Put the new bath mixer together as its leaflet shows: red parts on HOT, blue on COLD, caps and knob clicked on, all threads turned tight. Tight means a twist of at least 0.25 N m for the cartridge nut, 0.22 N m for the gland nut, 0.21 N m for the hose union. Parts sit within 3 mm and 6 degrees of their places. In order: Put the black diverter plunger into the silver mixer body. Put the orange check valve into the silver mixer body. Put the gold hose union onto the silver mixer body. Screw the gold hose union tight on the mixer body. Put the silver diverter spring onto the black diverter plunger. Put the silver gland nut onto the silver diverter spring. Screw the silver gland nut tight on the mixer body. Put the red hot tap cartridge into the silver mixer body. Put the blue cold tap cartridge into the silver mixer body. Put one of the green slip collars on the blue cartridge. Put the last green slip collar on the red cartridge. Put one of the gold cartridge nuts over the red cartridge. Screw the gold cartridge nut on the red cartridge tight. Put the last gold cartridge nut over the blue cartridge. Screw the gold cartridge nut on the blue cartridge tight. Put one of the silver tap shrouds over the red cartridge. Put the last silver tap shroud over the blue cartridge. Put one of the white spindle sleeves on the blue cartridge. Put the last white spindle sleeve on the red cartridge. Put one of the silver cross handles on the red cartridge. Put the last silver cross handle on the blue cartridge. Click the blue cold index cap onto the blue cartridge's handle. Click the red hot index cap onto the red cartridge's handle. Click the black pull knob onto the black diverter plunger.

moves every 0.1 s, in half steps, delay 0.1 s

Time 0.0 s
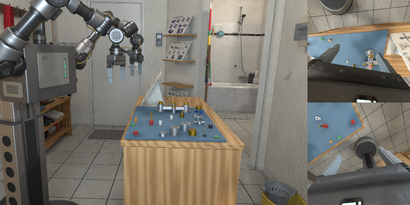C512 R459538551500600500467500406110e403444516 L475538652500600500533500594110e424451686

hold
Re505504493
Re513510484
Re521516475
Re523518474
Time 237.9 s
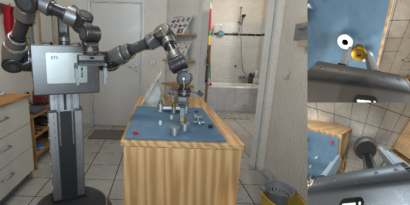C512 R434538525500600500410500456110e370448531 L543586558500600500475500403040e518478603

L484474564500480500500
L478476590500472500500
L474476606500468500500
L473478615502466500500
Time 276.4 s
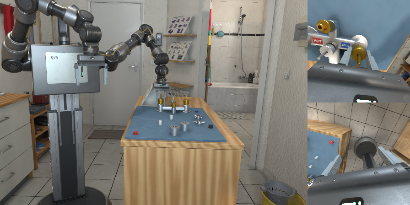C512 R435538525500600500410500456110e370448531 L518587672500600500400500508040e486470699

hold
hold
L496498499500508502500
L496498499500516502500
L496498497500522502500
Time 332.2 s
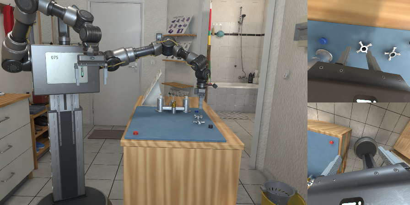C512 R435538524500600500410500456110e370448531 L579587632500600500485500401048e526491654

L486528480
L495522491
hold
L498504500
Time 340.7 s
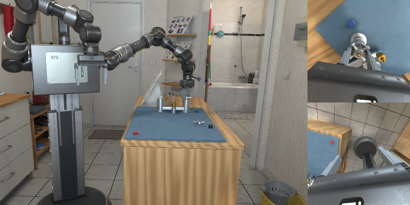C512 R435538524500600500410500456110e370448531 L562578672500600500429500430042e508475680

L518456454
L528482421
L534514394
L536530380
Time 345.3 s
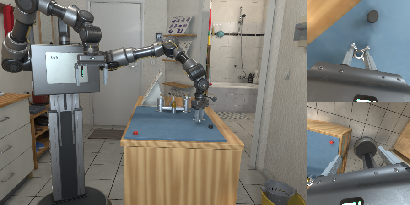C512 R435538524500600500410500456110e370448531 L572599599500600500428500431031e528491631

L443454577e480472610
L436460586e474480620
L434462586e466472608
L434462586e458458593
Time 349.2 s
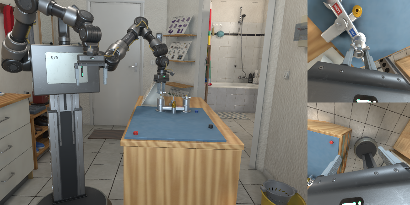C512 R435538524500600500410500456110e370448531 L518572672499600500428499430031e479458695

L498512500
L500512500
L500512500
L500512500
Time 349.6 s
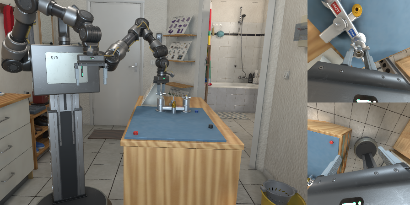C512 R435538524500600500410500456110e370448531 L517574672499600500428499430031e480460695

L498512500
L498512500
L498512500
L500512500
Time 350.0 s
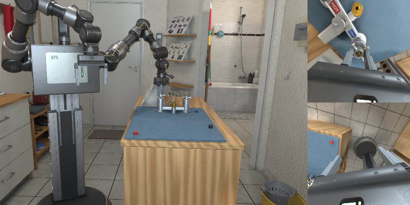C512 R435538524500600500410500456110e370448531 L517577672499600500428499430031e481462696

L500512500
L500510500
L500506500
hold
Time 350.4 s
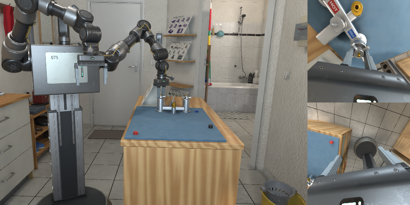C512 R435538524500600500410500456110e370448531 L517579672499600500428499430031e483463696

hold
hold
L500502500500500500511
hold
hold
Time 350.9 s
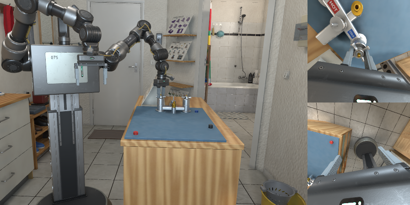C512 R434538524500600500410500456110e370448531 L517579672499600500428499430031e483463696

hold
L500496500
L498482500
L500468498500498500500
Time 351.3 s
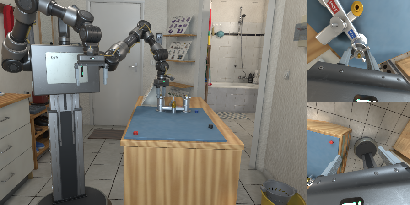C512 R435538525500600500410500456110e370448531 L518579672499600500428499430042e483464696

L511452491500496500500
L529448482500492500500
L559464467500486500500
L585486455500480500500
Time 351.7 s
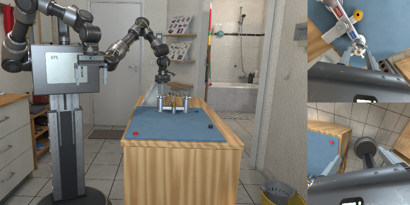C512 R434538525500600500410500456110e370448531 L520572671499600500430499429042e481459694

L602504449500478500500
L603510451500478500500
L605510455500476500500
L604508461500476498500
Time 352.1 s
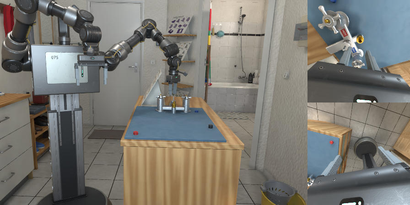C512 R435538524500600500410500456110e370448531 L539571661499600500442499419042e493462687

L607506466500476498500
L607508470500476498500
L610510474500476500500
L610514478500476500500
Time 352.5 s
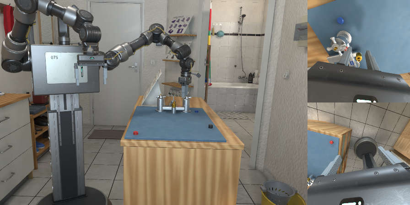C512 R434538524500600500410500456110e370448531 L559572654499600500455499411042e507470677

L611520484502478498500
L603522487502478498500
L586512493500482498500
L561498498502488502500
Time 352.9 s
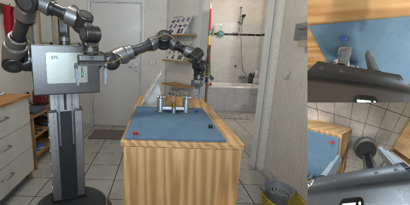C512 R435538524500600500410500456110e370448531 L577576651499600500468500405042e519482664

L532490502505494511500
L506492503507498523500
L494496501508500529500
L491506505509500527500
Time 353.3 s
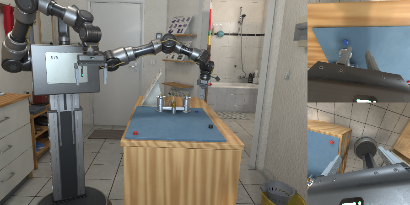C512 R434538525500600500410500456110e370448531 L585575652491600502473500404042e526488649

L493530523506500517500
L494552546
L494564562500500502500
L494564564
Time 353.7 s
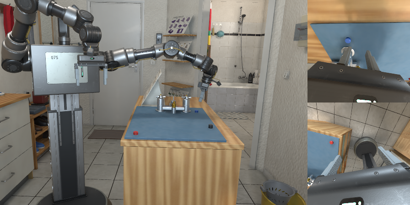C512 R435538524500600500410500456110e370448531 L584581656478597506473500404042e529496641

L494566560
L495558550
L498538532
L500516512
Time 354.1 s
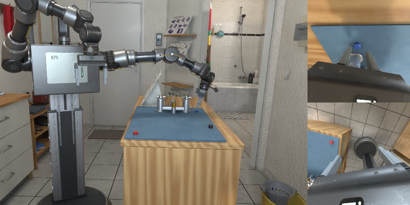C512 R435538524500600500410500456110e370448531 L583593667478597506473500404042e530505647

L500502500
hold
L498498500
hold
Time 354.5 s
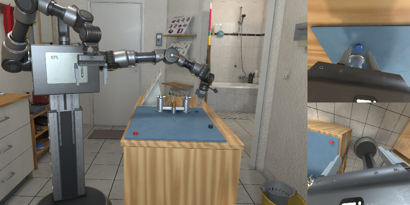C512 R434538524500600500410500456110e370448531 L583594668478597506473500404042e530507648

hold
L498508500
L494518501
L490530503
L490534503
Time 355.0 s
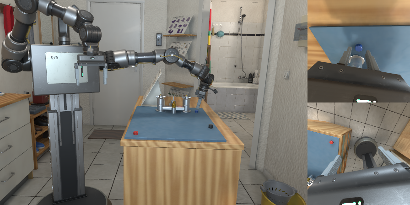C512 R435538524500600500410500456110e370448531 L582596668478597506473500404042e530507649

L492528503
L496518499
hold
hold
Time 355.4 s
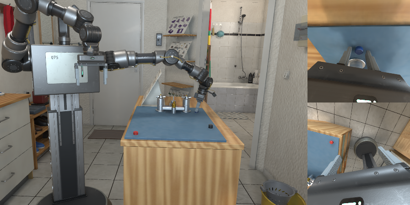C512 R435538525500600500410500456110e370448531 L581601668478597506473500404042e530509650

L500498500
L500500500500500500460
L500500500500500500460
L500500500500500500460
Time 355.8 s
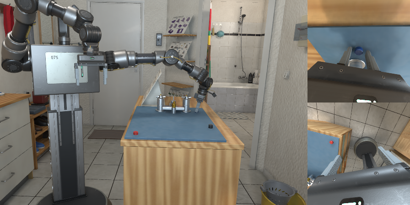C512 R435538524500600500410500456110e370448531 L581601668478597506473500404034e530509650

L500498500500500500473
hold
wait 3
L498486500
L499474496
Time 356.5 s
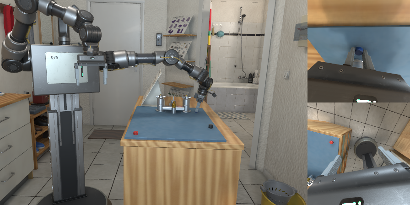C512 R435538524500600500410500456110e370448531 L581601668478597506473500404024e530510650

L505474476
L512488455
L516498442
L516500438
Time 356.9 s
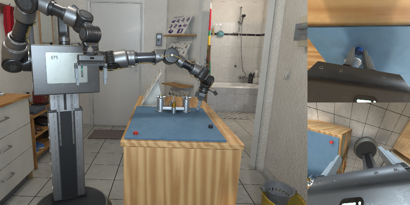C512 R434538525500600500410500456110e370448531 L582598663478597506473500404024e530507647

L516500438
L516500442
L509508463e503504480
L504512482
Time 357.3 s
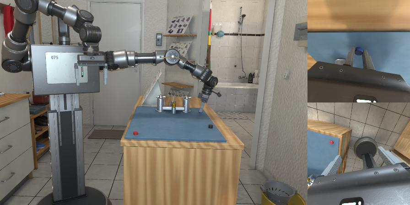C512 R435538524500600500410500456110e370448531 L585598653478597506473500404024e531508640

L498512498
hold
hold
hold
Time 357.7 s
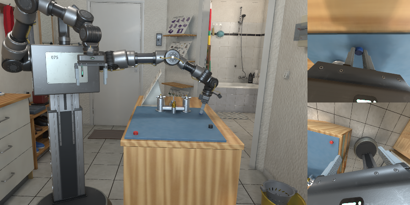C512 R435538525500600500410500456110e370448531 L585600651478597506473500404024e531509639

hold
hold
L500500500
L502506500
L502510500500500498500
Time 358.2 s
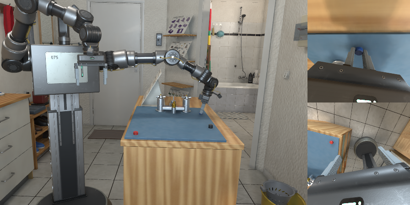C512 R435538524500600500410500456110e370448531 L585600651478597506473500404024e531509639

L500512502
hold
L498502502
L500500500
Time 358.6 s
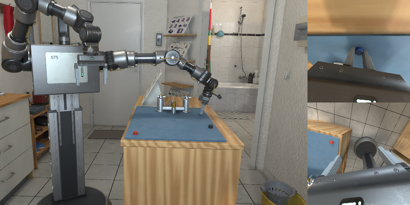C512 R435538524500600500410500456110e370448531 L586601651479598506473500404024e531509639

hold
hold
hold
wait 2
L498500500500500502519
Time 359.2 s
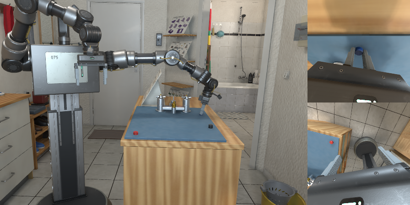C512 R435538524500600500410500456110e370448531 L586601651479598506473500404024e531509639

hold
hold
hold
hold
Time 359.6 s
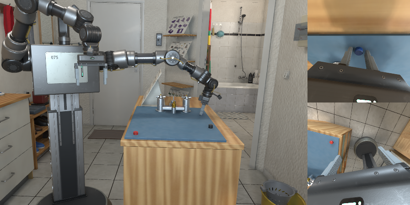C512 R435538524500600500410500456110e370448531 L585601651478597506473500404043e531509639

hold
L500492500
L504478501
L506464499
L508456497
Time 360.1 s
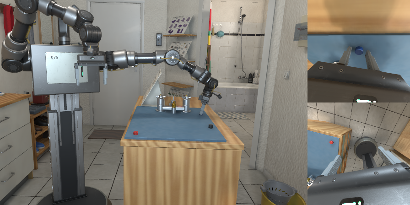C512 R435538524500600500410500456110e370448531 L586600651478597506473500404043e531508639

L506460497499500494500
L500476498496500483500
L494490501493500475500e480420542
L487498504492500471500e477422555
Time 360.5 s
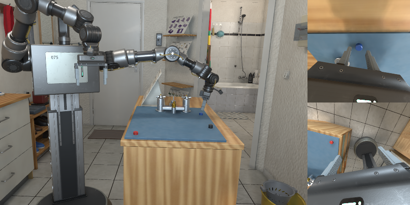C512 R435538524500600500410500456110e370448531 L587593650483598505473500404043e530501640

L490500503491500473500
L492500501494500483500
hold
hold
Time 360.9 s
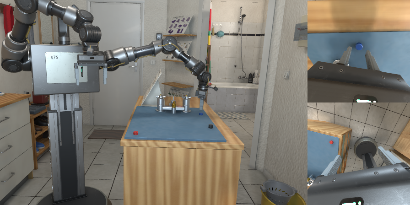C512 R434538525500600500410500456110e370448531 L585593651499600500473499404043e526490650

hold
L500498498500500500503
L500498498
hold
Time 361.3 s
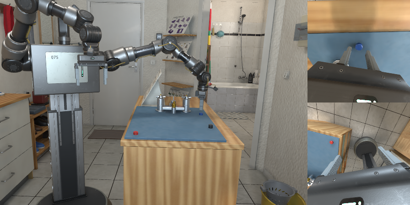C512 R435538524500600500410500456110e370448531 L585593651499600500473499404043e526489650

hold
hold
hold
L500512500
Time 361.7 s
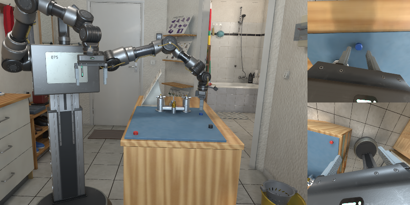C512 R435538524500600500410500456110e370448531 L586593651499600500473499404046e526490650

L502526500
L502538500
L502538500
L500530500
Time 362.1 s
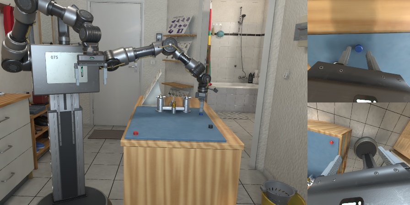C512 R434538524500600500410500456110e370448531 L586597651499600500473500404046e527493649

L498516500
L498506500
hold
hold
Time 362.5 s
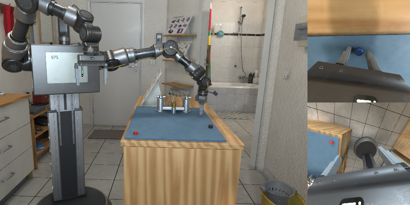C512 R435538524500600500410500456110e370448531 L586601651499600500473499404046e528496649

L500500500500500500460
L500500500500500500460
L500500500500500500460
L498498500500500500465
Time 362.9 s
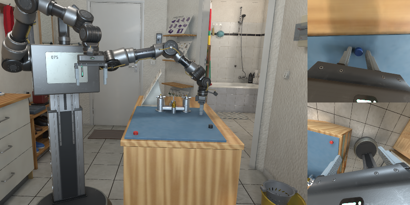C512 R435538524500600500410500456110e370448531 L586602651499600500473499404035e528496649

hold
hold
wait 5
L500486500
L498468500
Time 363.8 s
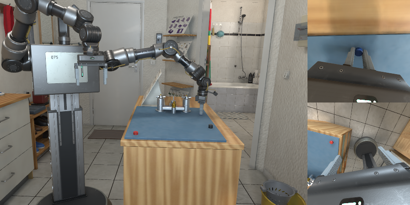C512 R435538524500600500410500456110e370448531 L586602651499600500473499404024e528496649

L490446501
L479428505
L460412511
L445402517
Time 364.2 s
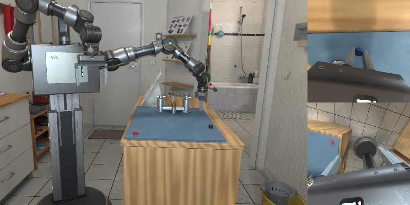C512 R435538524500600500410500456110e370448531 L584593651500600499473499404024e526488651

L433400521
L424406524
L412428529
L397452533e432418529
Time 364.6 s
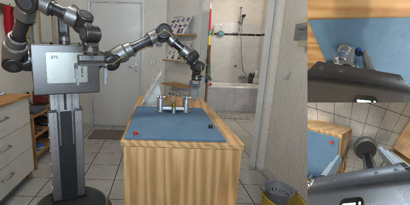C512 R435538524500600500410500456110e370448531 L573575655500600499473500404024e516469656

L384472535
L382478537
L382480535
L382480537
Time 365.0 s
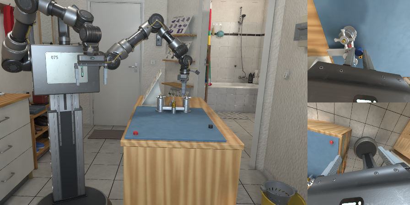C512 R435538524500600500410500456110e370448531 L553568661500600500473499404024e503455663

L382480537
L386480536
L401486529
L420494524e442486545
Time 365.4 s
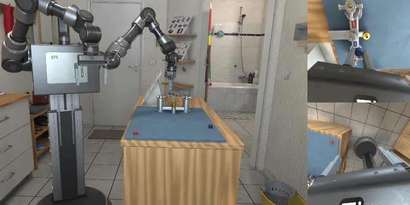C512 R435538524500600500410500456110e370448531 L531564668500600500473499404024e489445669

L441506517e450512576
L462518511e468528574
L479524509e490526545
L489520505502500500500e506516517
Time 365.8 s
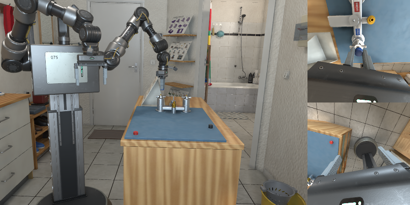C512 R434538524500600500410500456110e370448531 L520564672500600499473499404024e479446680

L498512500e507506505
hold
hold
hold
